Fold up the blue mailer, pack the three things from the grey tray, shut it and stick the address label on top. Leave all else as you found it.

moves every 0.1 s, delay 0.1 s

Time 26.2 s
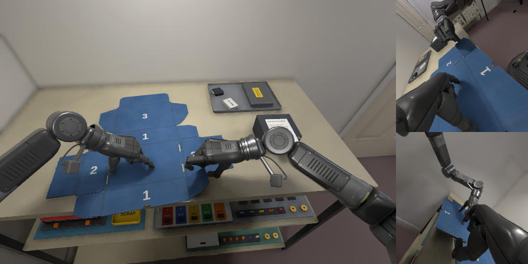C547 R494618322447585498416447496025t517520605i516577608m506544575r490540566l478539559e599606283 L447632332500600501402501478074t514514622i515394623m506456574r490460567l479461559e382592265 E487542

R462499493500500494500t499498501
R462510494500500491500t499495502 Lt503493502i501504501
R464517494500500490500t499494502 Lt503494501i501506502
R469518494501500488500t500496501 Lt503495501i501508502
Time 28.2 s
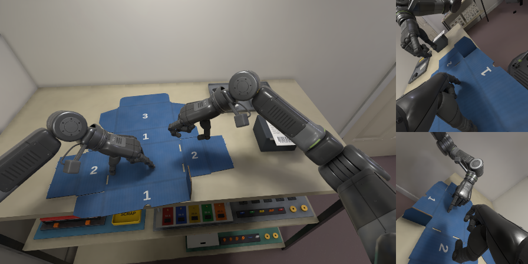C547 R490613352482598499402482497030t516516607i516577608m506544575r490540566l478539559e576593309 L447631332501600501402501479073t515515622i515396624m506456574r490460567l479461559e383592265 E487542

R502524560
R501534550501502500500 Lt502494501
R501542536
R501532519
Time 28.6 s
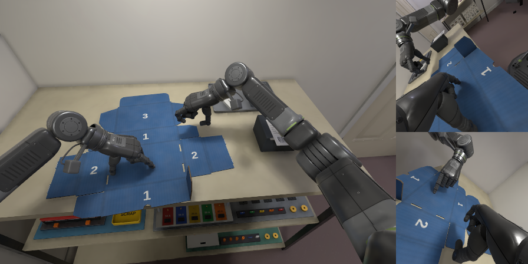C547 R491622372482598498402482498030t516516607i516577608m506544575r490540566l478539559e566591314 L448631332501600501402501479073t515514622i516396624m506456574r490460567l479461559e383592264 E487542

R500514507
Lt502493502
R500500499
hold
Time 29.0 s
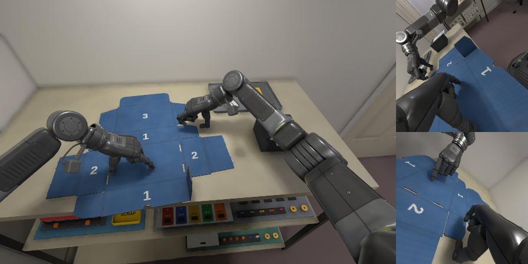C547 R491631377482598499402482499030t516516607i516577608m506544575r490540566l478539559e561592314 L448631332501600501402501479073t515515622i515396624m506456574r490460567l479461559e383592265 E487542

Lt501492502
Lt501493502
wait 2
R499506499500501497500 Lt501493501
R499511498500502495500
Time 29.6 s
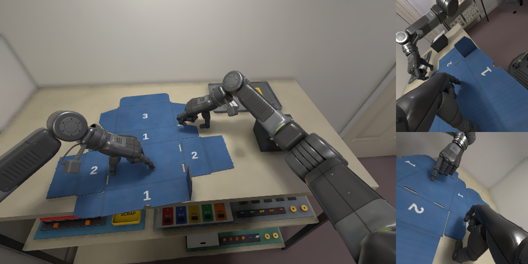C547 R492631377483599500401483499030t516516607i516577608m506544575r490540566l478539559e561592314 L448631332501600501402501479073t515514622i515397624m506456574r490460567l479461559e383592265 E487542

R497512497500502495500
R497507499501501497500
R494503499
R492503498
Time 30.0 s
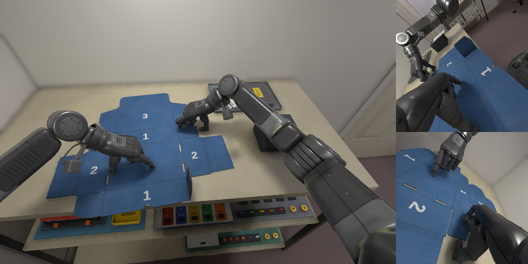C547 R490635376488599501401488501030t516516607i516577608m506544575r490540566l478539559e560593314 L447631332501600501402501479072t515513622i515397624m506456574r490460567l479461559e383592265 E487542

R491502498
R492502498499500501500
R493501498499500505500 Lt501495501
R494499498500499510500t501502499
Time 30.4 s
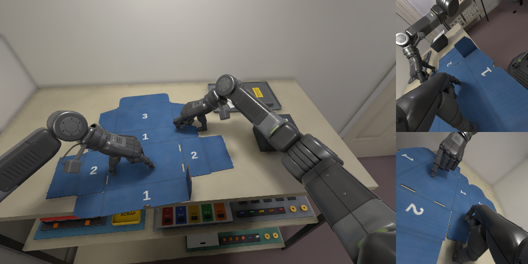C547 R488634376487599501401487501031t515514608i516577608m506544575r490540566l478539559e559593314 L447631332501600501402501479071t516513622i515398625m506456574r490460567l479461559e382592265 E487542

R497497498500499514500
R497494498500500516500e509510493
R497492498500500516500t502503499 Lt500495501
R498489498500500516500t502504499
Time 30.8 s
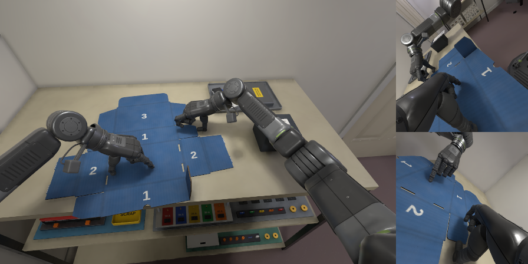C547 R488632376468595501405468501031t515514608i516577608m506544575r490540566l478539559e562597311 L447631332501600501402501479070t516513622i515399625m506456574r490460567l479461559e382592264 E487542

R497485498500500516500t502504498 Lt499495501
R494481498500500516500
R489477497500500513500
R484476495499500510500t502502499
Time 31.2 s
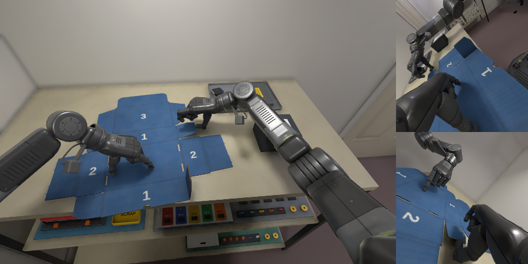C547 R488626376452588501412452501029t516517607i516577608m506544575r490540566l478539559e563600309 L447631332501600501402501478070t516513622i515399625m506456574r490460567l479461559e382592264 E487542

R476478494 Lt498495501
R470483493500500500500
R464491492500500496500t502499500 L499512498
R462501491499500494500t502497501
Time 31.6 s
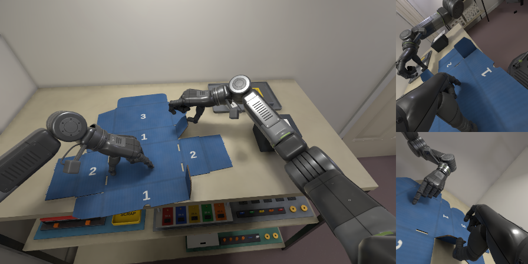C547 R479617375448585501415448501025t516520605i516577608m506544575r490540566l478539559e561599310 L447631332501600501402502478070t516513622i514399625m506456574r490460567l479461559e382592265 E487542

R462512492499499491500 Lt498495501i502509502
R464522493499499488500t501492502
R468523495500500488500t500494501
R474522495500501487500t499496501
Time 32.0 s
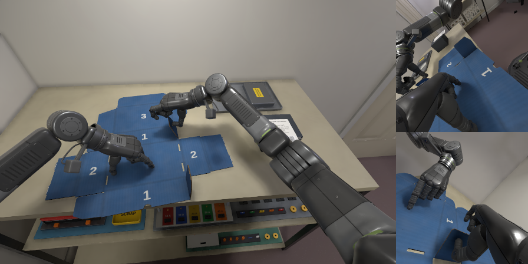C547 R465622371462593500407462501030t518516607i516578608m506544575r490540566l478539559e551596313 L448631332501600501402501478070t516512622i515399625m506456574r490460567l479461559e383592265 E487542

R481523496500501486500
R487521498500500488500 Lt497495500i502510502
R492516499501500492500t500500499
R496508500501500495500t499501499
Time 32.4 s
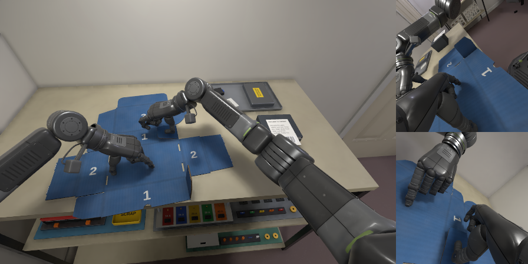C547 R459630370477597500403477501032t517513608i516578608m506544575r490540566l478539559e544594315 L448631332501600501402501478070t516512622i515399625m506456574r490460567l479461559e383592265 E487542

R500487500500500498500e503491505 Lt496495501
R503467500t499501499
R506453501
R507453497t500501500
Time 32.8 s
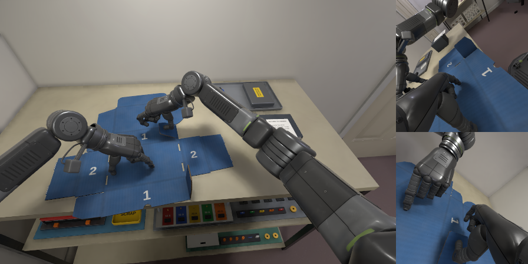C547 R460621370480598500402480501030t516516607i516578608m506544575r490540566l478539559e545589317 L448631332502600501403502478070t516513622i515399625m506456574r490460567l479461559e383592265 E487542

R509461484
R510472472 Lt495495500
R507487477
R503495490
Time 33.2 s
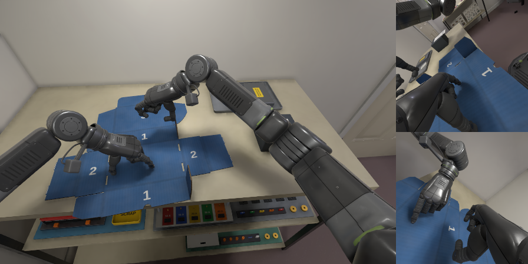C547 R463609362480598501402480501030t516516607i516578608m506544575r490540566l478539559e553588317 L448631332501600501403502478070t516513622i515399625m506456574r490460567l479461559e383592265 E487542

Lt495495501
hold
hold
hold
hold
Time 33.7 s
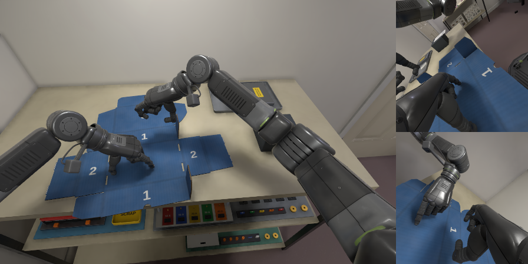C547 R463609362480598500402480501030t516516607i516578608m506544575r490540566l478539559e553588317 L448631332501600501403502478070t515512622i515399625m506456574r490460567l479461559e383592265 E487542

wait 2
R501500489500497497500t499494507i499506507 L497499497t498485503i500512502e496495499
R502499478501494494500t499491513i499511516 L493486495t500483501i500514497
R502498471501493493500t500486515i500512515 L487479489500499500500t501482494i500514494
R502497469501493493500t500483510i500516508e506495501 L483477483502498498500t501488489i499508488
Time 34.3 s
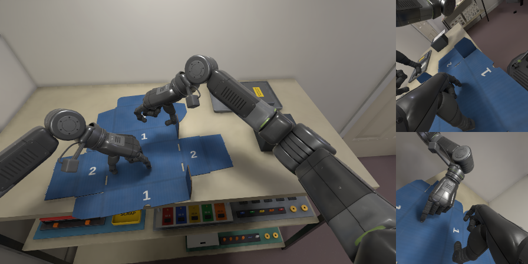C547 R464609357483599500401483497038t515511614i515584617m506544575r490540566l478539559e554588316 L447629330500600499402500478053t514501624i515410626m506456574r490460567l479461559e382590264 E487542

R503498468501492493500t500482503i500512502 L480485476502497497500t501489484i500508485
R503500469500492493500t501488500i500512499 L478492475501496496500t501489494i500507497r500500499
R503504471500493493500t500493499 L477497474501496496500t501482497i503517493m500500497r500500497l500500498
R502509473500493494500 L476497474501496496500t500500498i500500498m501500500r499500500l501500500
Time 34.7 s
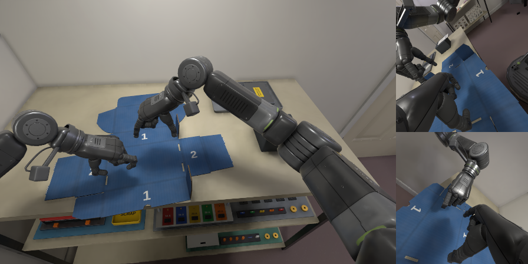C547 R465608345493600500401493487068t515490623i515602624m506544575r490540566l478539559e556586317 L439623323504600502404505474030t516484610i515422611m506456574r490460566l479461559e374588254 E487542

R502517479500495495500 L477496474501496496500t500495497i501506496m500500499r500500499l500500499
R502523486500497497500 L477496475501496496500t500507497i499493498m500500502r500500501l500500501
R502527493500498499500 L477497475501496496500t500505498i500495499
R502529497 L477497475501496496500i499494499
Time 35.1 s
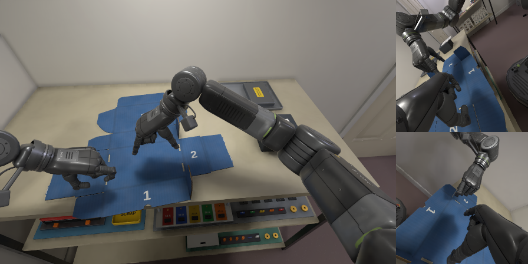C547 R466616336501600500402501479072t515488623i515606624m506544575r490540566l478539559e557590315 L428622312510599505406511468023t516480608i516427608m506456574r490460565l479461559e365583234 E487542

R502529499 L478500476501496496500
R501528500 L481504479501496497500
R501524500 L488511486500497498500
R501520500 L495516492
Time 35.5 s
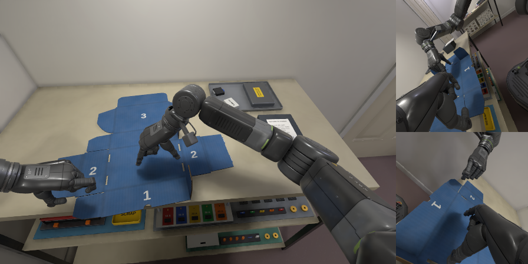C547 R466626336500600500402500479072t515488623i515606624m506544575r490540566l478539559e558594313 L420622304515599507408516463030t516484607i516422608m506456575r490460566l479461559e361578223 E487542

R501517499 L499519497
R501514499 L500517499
R502513499 L501511500
hold
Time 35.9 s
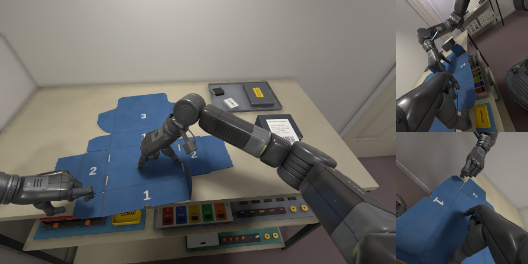C547 R465631337499600501402499479074t515486622i515606624m506544575r490540566l478539559e557597313 L419630302516599507409517462030t516484607i516422608m506456575r490460566l479461559e361580221 E487542

R502513500t501503501i501500500
hold
Rt500504501
hold
Rt501505502
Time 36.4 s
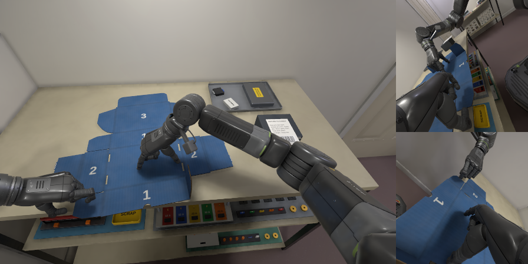C547 R465631337499600501402499479074t515485622i515606623m506544575r490540566l478539559e557597313 L419630302515599507409517462030t516484607i516422608m506456575r490460566l479461559e361580222 E487542

Rt501506502i502500500 L501499502
hold
Rt501506502i502499500
Rt501507502
hold
